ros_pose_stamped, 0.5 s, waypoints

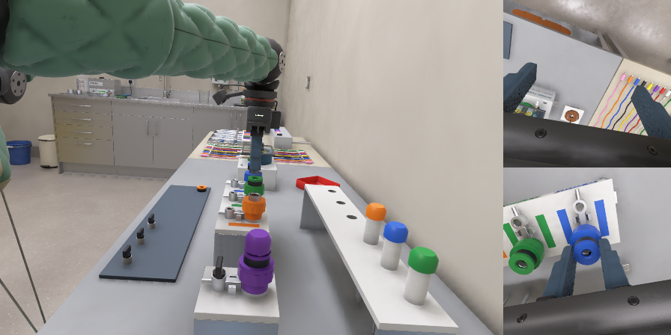R 804 -151 173, 0 0 -100, 14 99 0, 27. L 557 416 367, 0 0 -100, 0 100 0, 110. Base. Camera 701 -782 335, 15 95 -26, 99 -13 7
right_pose: {position: {x: 0.8042, y: -0.1511, z: 0.1733}, orientation: {x: -0.068, y: -0.998, z: -0.001, w: 0.001}}
right_gripper: {position: 0.0275}
left_pose: {position: {x: 0.5568, y: 0.4165, z: 0.3673}, orientation: {x: 0.000, y: -1.000, z: 0.000, w: 0.001}}
left_gripper: {position: 0.1100}
base: {forward: 0.0000, left: 0.0000, turn_left: 0.000}

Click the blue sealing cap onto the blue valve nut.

right_pose: {position: {x: 0.8032, y: -0.1515, z: 0.1600}, orientation: {x: -0.064, y: -0.998, z: 0.002, w: 0.001}}
right_gripper: {position: 0.0000}
left_pose: {position: {x: 0.5565, y: 0.4163, z: 0.3679}, orientation: {x: 0.000, y: -1.000, z: 0.000, w: 0.000}}
base: {forward: 0.0004, left: 0.0001, turn_left: 0.000}
